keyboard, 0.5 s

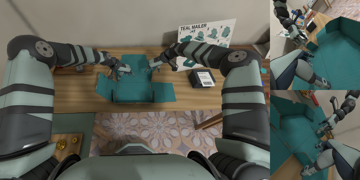R 113 549 487, -2 99 14, -100 -1 -1, 52, tips 13 -5 105, 13 84 105, 5 36 66, -8 33 57. L -54 556 439, 1 100 0, -95 1 -32, 61, tips 13 10 103, 12 -89 104, 6 -37 63, -8 -34 55. Base. Head -1 58. Camera 643, 0 85 53, 100 0 0

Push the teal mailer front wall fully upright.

R> z28 thumb 0 -4 -1 index 3 4 -1 middle -1 52 31 ring -3 51 43 L> x1
